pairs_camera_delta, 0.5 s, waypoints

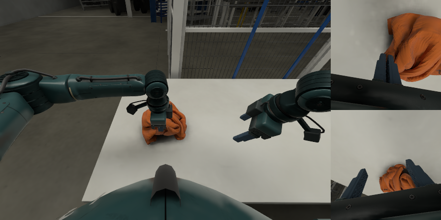R 252 58 423, -18 44 88, -52 72 -47, 80. L -18 68 503, 4 66 75, 0 -75 66, 3. Base. Head 0 45. Camera 1336, 0 -71 -71

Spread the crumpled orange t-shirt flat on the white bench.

R: position x=+0 y=+0 z=+0 | L: position x=+8 y=-43 z=-27 rotation rx=+3.4 ry=+1.5 rz=-1.5 grip=-3 | base forward=+0 left=+0 turn_left=+0.0
